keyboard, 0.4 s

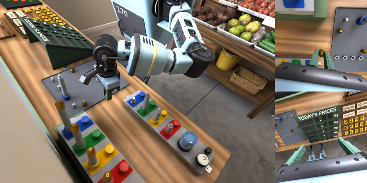R -381 201 837, 0 100 0, -69 0 72, 110. L -62 480 407, 0 100 0, -53 0 85, 19. Base. Camera 575, 9 73 67, 99 -12 0

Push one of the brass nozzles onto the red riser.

L> d71 r25 s48 x8
